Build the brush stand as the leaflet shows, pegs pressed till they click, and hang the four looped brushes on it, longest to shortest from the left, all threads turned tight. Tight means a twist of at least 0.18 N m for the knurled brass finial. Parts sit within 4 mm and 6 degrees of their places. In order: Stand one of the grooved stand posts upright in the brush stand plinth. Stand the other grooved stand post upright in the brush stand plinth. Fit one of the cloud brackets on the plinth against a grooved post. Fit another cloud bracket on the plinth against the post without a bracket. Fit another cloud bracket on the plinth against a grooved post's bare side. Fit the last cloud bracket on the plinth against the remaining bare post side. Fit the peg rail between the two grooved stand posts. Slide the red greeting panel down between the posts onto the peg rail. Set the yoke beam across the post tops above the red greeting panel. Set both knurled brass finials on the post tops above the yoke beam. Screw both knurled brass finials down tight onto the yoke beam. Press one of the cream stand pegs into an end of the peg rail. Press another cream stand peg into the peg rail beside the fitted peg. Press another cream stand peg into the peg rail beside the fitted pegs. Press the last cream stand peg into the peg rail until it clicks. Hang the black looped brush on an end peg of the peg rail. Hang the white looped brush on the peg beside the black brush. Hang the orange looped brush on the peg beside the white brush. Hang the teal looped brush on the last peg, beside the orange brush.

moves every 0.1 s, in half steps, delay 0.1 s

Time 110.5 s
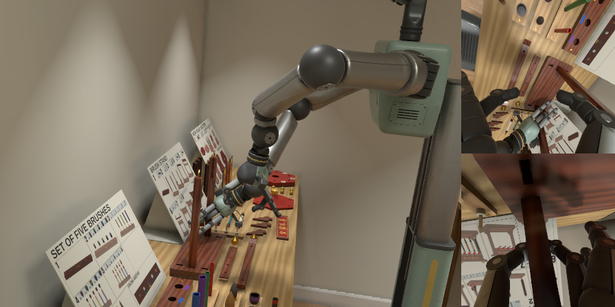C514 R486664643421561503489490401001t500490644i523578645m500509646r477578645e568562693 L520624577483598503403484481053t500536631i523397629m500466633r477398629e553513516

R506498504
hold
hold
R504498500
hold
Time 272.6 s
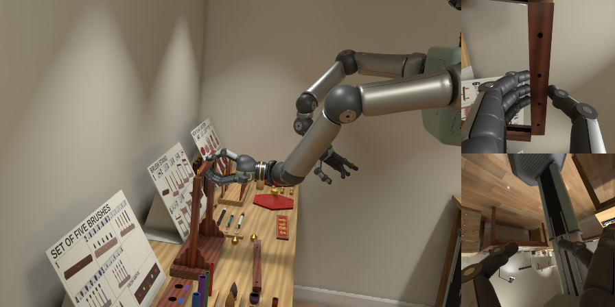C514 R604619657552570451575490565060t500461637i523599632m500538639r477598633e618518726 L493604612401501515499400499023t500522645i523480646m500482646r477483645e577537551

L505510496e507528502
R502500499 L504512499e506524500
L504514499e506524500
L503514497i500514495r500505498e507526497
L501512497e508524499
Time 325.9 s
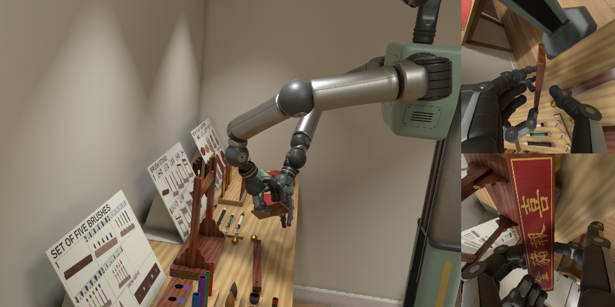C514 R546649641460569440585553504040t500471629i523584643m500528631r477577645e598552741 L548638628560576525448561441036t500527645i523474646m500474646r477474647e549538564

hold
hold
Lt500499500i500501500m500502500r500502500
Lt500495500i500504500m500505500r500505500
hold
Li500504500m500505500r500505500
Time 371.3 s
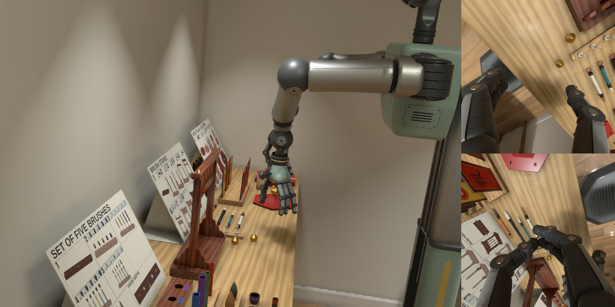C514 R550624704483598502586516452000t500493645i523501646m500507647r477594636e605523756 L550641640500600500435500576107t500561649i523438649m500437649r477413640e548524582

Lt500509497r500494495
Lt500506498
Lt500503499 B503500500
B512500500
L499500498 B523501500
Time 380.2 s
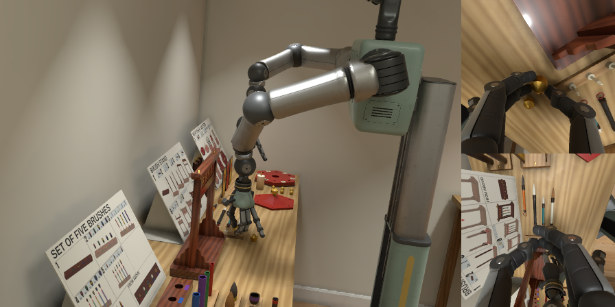C514 R518611697485599501599515498000t500493645i523501646m500507647r477594636e568516753 L521666643500600500430500572017t500518644i523488646m500483646r477405636e525549584

R481428443509428495500e460418445 L513386456499440498500r500503502
R483432442509430495500e466428444 L516384453499436498500t500489496i500508497m500510497
R481436443507430495500e470426439 L515382456499434498500e485428444
R481448445507428495500e473442440 L515382456499434498500r500501500e485402454
R481456443507426495500e473456440 L515380454499432498500e490378461
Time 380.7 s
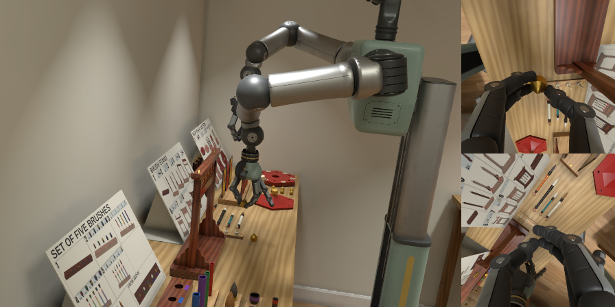C514 R513592682490599501579507561000t500493645i523501646m500507647r477594636e558494738 L524635633500600501403500525016t500518644i523488646m500484646r477411640e520534566

R483472442504428494500 L516382453499432498500r500503501e500376460
R481484443504430494500 L515384454499434498500r500505503e511378462
R481492443502428495500 L515380454499432498500r500506503e521382454
R481496443503428497500 L515380456499432498500r500506503e531386452
R481498443503426497500 L517380455499432498500e540398447
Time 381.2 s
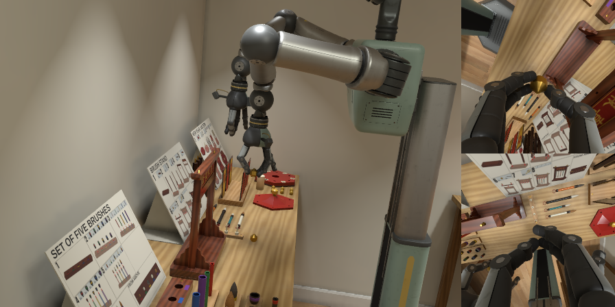C514 R507586666495600501523501597000t500493645i523501646m500507647r477594636e551486722 L528604620499600501407500464016t500518644i523488646m500484646r477416643e521502554

R481500443502426495500 L516380453499432498500r500504501e550400445
R481498443500426496500e477506440 L513386455499430498500e553414442
R481498445500428496500 L505398456500428496500e556430445
R485500454499440498500 L493426458500428496500e551448453
R487498464499452498500 L476452460499426498500e535474461
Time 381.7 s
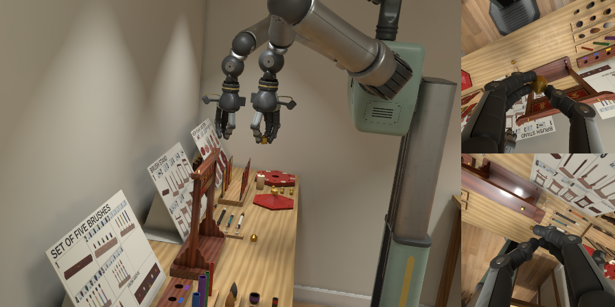C514 R501586651499600500456499590000t500493645i523501646m500507647r477594636e545485706 L531574608499600501447500415016t500518644i523488646m500484646r477422645e535477538

R496500482499472498500 L463486465499428498500e513504472
L451508465499428498500e502518478
L444522466499426498500e502510489
L443526468500428500500e500508494
L445524467499430503500e495516491
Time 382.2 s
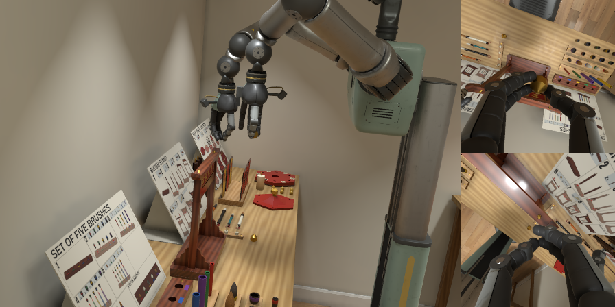C514 R499586646500600500437500577000t500493645i523501646m500507647r477594636e544484699 L520571597501600501514501401016t500518644i523488646m500484646r477422645e540476530

L446526465498428501500e490526491
L446526465500428500500e488528492
R503498501 L444524466501428502500e489528493
L444526466499428503500e488528496
L444526466498428501500e485530501
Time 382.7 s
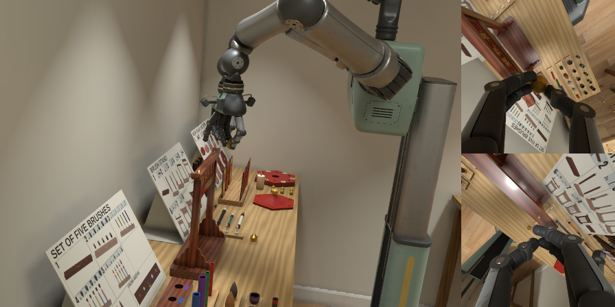C514 R499586646500600500437500578000t500493645i523501646m500507647r477594636e544484700 L504578587501600501573500432016t500518644i523488646m500484646r477422645e538482526

L445524467500430500500e485528501
L445526467501428502500e484528504
L455522472501440502500e487522505
L466516477501452502500
L481508488498472501500
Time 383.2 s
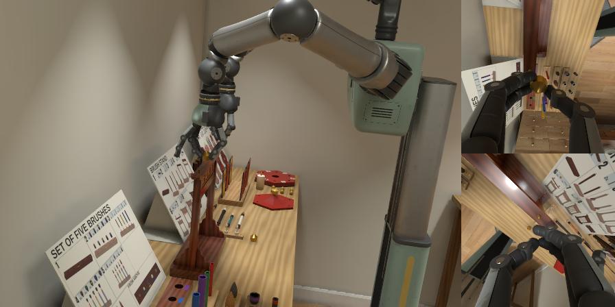C514 R499586646500600500437500578000t500493645i523501646m500507647r477594636e545484700 L489586578501600501599499489016t500518644i523488646m500484646r477422645e535489526

L495500498498490501500
hold
hold
hold
hold
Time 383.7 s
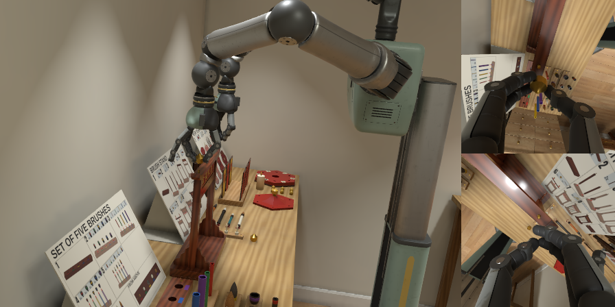C514 R499586646500600500437500578000t500493645i523501646m500507647r477594636e545484700 L486587576500600500600500502016t500518644i523488646m500484646r477422645e535490527

L503498503
R501498504 L504498505
hold
L504496505
hold
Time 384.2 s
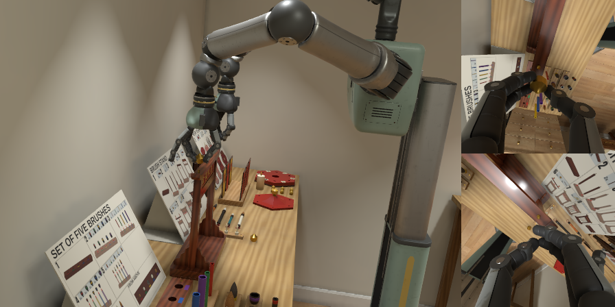C514 R499586646500600500437500577000t500493645i523501646m500507647r477594636e545484700 L486587576500600500600500502016t500518644i523488646m500484646r477422645e535490527

hold
R524498506500516500500t500501499i500501500m500498499r500503498
R547500510500536500500t500494500i500509501m500505500r500504497
R568506515501554502500t500484500i500519501m500515500
R580516519501564502500t500482501i500524501m500519500r500505496
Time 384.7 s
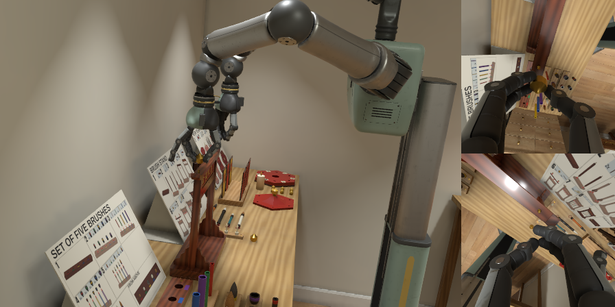C514 R504586647500600500447500585000t500492645i523503646m500508647r477596635e545484703 L486587576500600500600500502016t500518644i523488646m500484646r477422645e534490527

R575552519500560500500t500483500r500505496 Li500507498m500511496r500500501
R563590515499552498500
R546610508499540498500r500503497
R534616506500530500500
R533620507500526500500r500503497
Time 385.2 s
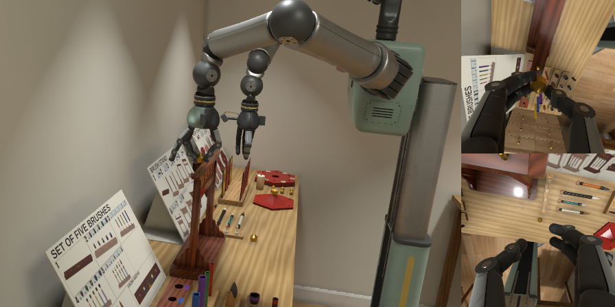C514 R521603651500600500495500600036t500473645i523526647m500526647r477600631e543497713 L486587577500600500600500502016t500518644i523488646m500484646r477422645e534490527

R533620509500526500500e488580496
R535618508501526502500
R534618506499526503500
R533618507498526501500
R529620508500524500500
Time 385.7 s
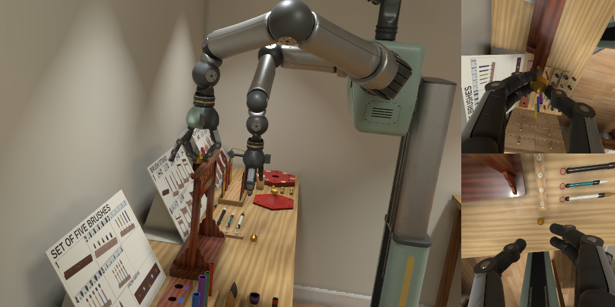C514 R529636652500600500520500598038t500472645i523527647m500527647r477600631e540520711 L486587577500600500600500502016t500518644i523488646m500484646r477422645e535490527

R521604505501516502500
R511582502499508503500
R505562502
R503542503
R503520501e506522498
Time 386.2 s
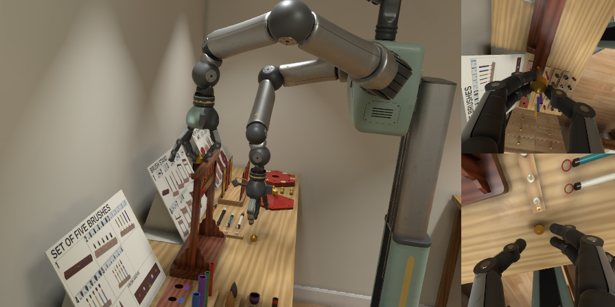C514 R534662653500600500532500595038t500472645i523527647m500527647r477600631e543540708 L486587577500600500600500502016t500518644i523488646m500484646r477422645e534490527

hold
R501498502
hold
R505502502
R517514500
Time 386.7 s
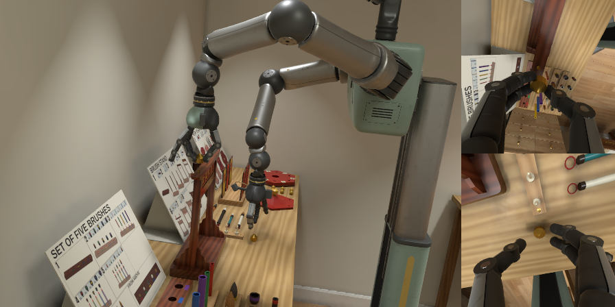C514 R533665653499600500532500595038t500472645i523527647m500527647r477600631e543542708 L486587577500600500600500502016t500518644i523488646m500484646r477422645e535490527

R529524498499500498500
R523516498
R509504501
hold
hold
R501516502e509522501
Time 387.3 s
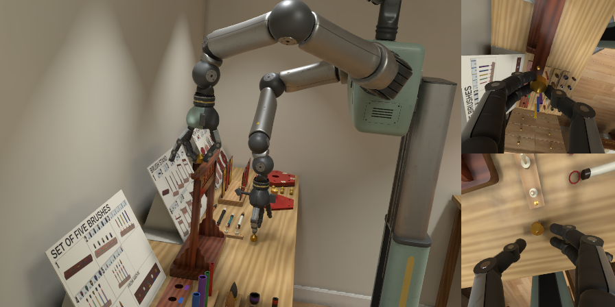C514 R537669653500600500532500595038t500472645i523527647m500527647r477600631e544546708 L486587577500600500600500502016t500518644i523488646m500484646r477422645e535490527

R503532501501502502500e518542502
R504540500
R503536501
R502522499
hold
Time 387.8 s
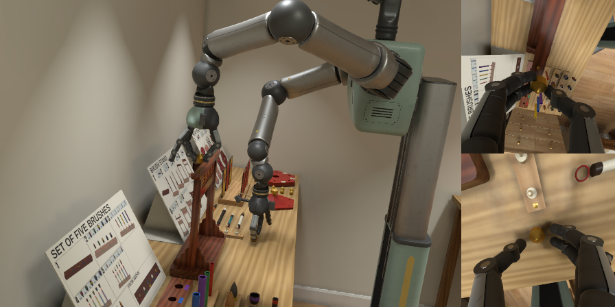C514 R537677653500600500533500594038t500472645i523527647m500527647r477600631e547553707 L486587577500600500600500502016t500518644i523488646m500484646r477422645e534490527

R501500502
hold
hold
R503502501
R503506501
R503508501
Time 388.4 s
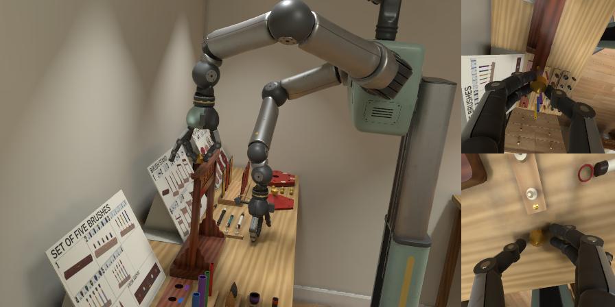C514 R537678653500600500533500594038t500472645i523527647m500527647r477600631e547554706 L486587577500600500600500502016t500518644i523488646m500484646r477422645e534490527

R503508501
R503508501
R503508501
R503498501
hold
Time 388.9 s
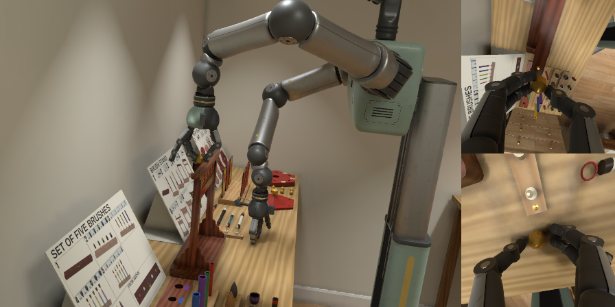C514 R537680653499600501533499594038t500472645i523527646m500527646r477600631e548555706 L486587577500600500600500502016t500518644i523488646m500484646r477422645e534490527

hold
hold
hold
hold
R503500501t500503500i500496500m500496500r500502498
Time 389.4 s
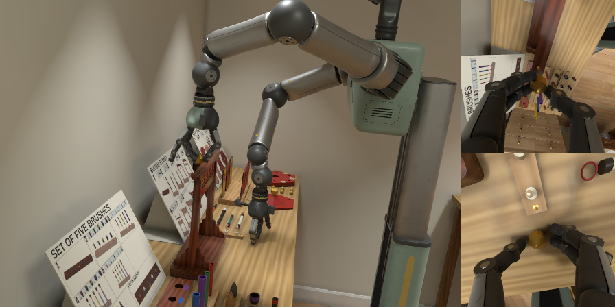C514 R537679653500600500533500594038t500472645i523527647m500527647r477600631e548555706 L486587577500600500600500502016t500518644i523488646m500484646r477422645e534490527

R501502502t500504500i500495500m500494500
Rt500504500i500495500
Rt500504500i500495500m500494500
Rt500504500i500495500m500494500r500503497
Rt500504500i500495500
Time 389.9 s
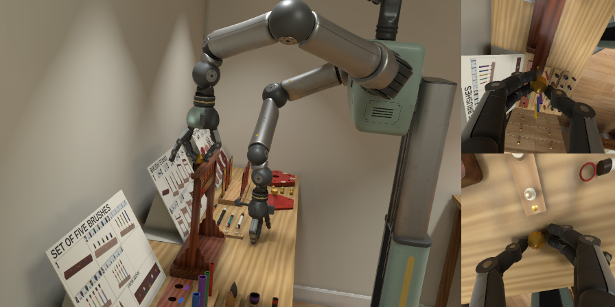C514 R537680653500600501533499594030t500475645i523523647m500523647r477599632e548555706 L486587577500600500600500502016t500518644i523488646m500484646r477422645e534490527

Rt500504500i500495500m500494500
Rt500504500i500495500m500494500
Rt500504500i500495500
Rt500499500i500495500m500497500
Ri500495500m500499500
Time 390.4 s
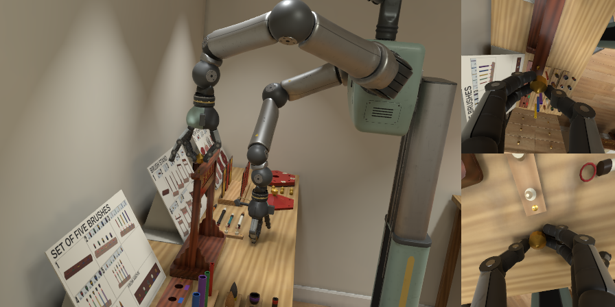C514 R537680653500600501533499594021t500480645i523516647m500518647r477599632e548555706 L486587577500600500600500502016t500518644i523488646m500484646r477422645e534490527

Ri500495500
Ri500495500
Ri500495500
Ri500494500
R504500499i500494500
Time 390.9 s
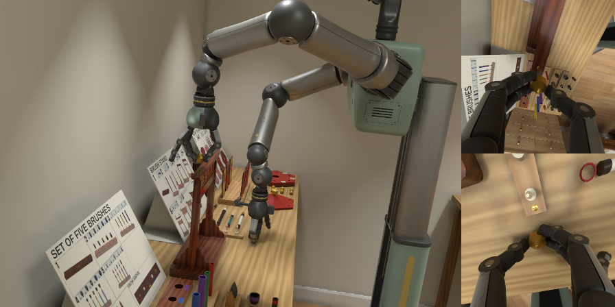C514 R537680653500600501533499594022t500478645i523510647m500518647r477599632e548555706 L486587577500600500600500502016t500518644i523488646m500484646r477422645e534490527

R504498499t500504499i500497499m500496499r500503497
R502496499t500509497i500494496m500492497r500500499
Rt500512496i500493495m500491496r500497503
Rt500509497i500495497m500494498r500495504
Rt500509497m500493498r500495504
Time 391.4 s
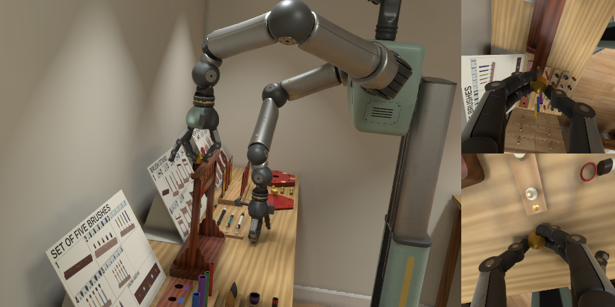C514 R537679653500600500533500594019t500479644i523506646m500515646r477596635e548555706 L486587577500600500600500502016t500518644i523488646m500484646r477422645e534490527

Rr500495504
Ri500495498
Rt500509497m500492497r500497502
hold
Rt500510497r500498501
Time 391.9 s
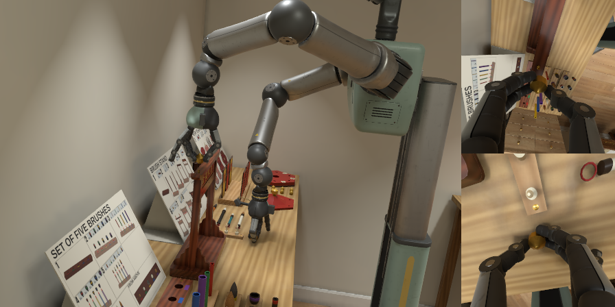C514 R537679653500600500533500594018t500480644i523506646m500516646r477590639e548555706 L486587577500600500600500502016t500518644i523488646m500484646r477422645e534490527

R503492501m500491497r500498501 L509498501
R503478501r500498501 L522498500
R503460501i500494498r500496502 L526496501
R503440501500498500500t500511497r500496502 L518496502
R499418503t500512496i500493497m500490496r500496502
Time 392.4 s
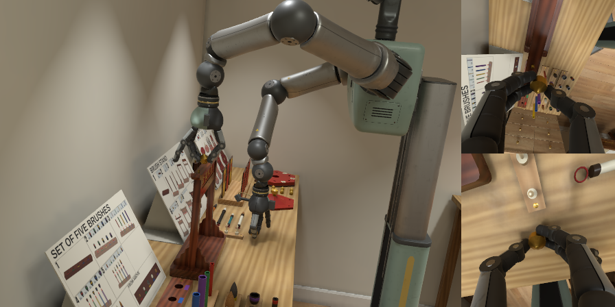C514 R538673653500600500533500594018t500480644i523506646m500516646r477586642e547552708 L489587577500600500600500502016t500518644i523488646m500484646r477422645e536490525

R494396502500494500500r500496502
R492382501500492500500m500489496r500496502
R494376500499492498500
R494374500499490498500
R492374501500490500500r500498501
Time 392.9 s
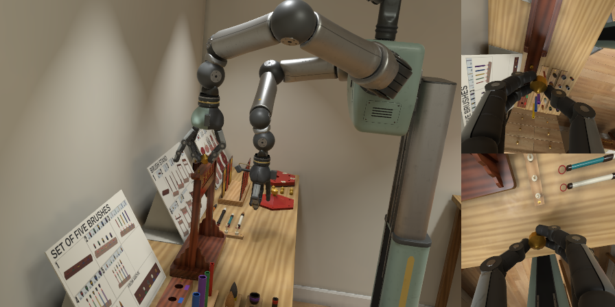C514 R535644653500600499527501596018t500481644i523506646m500516646r477581644e543534715 L489587577500600500600500502016t500518644i523488646m500484646r477422645e536490525

R492374501502492499500e495410508
R494374500502492499500
R491372499500490500500
R492374501500490500500e513394506
R487378499501486497500e515388494
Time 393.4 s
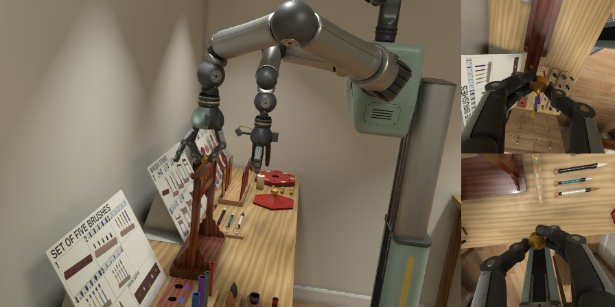C514 R532610652499600499519501598018t500481644i523506646m500516646r477579645e544511719 L489587577500600500600500502016t500518644i523488646m500484646r477422645e536491525

R472386494501474497500i500494498r500499500e520390484
R453406490499458498500e519412476
R432440485498442501500e507446467
R422476485498432501500e493480458
R415492483500428500500e487490447
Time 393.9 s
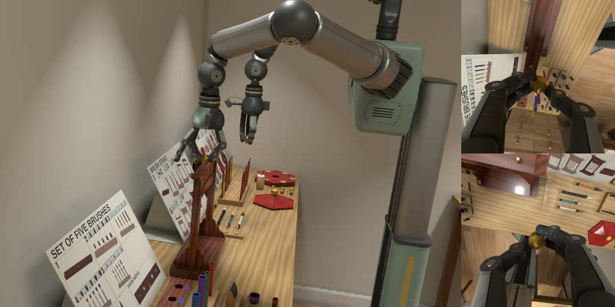C514 R520586650500600499481501598018t500481644i523506646m500516646r477578645e548486715 L489587577500600500600500502016t500518644i523488646m500484646r477422645e536490525

R424498486500434500500e487496447
R439498487498444501500e489498455
R460496491499462503500
R484498497499482503500
R499498503
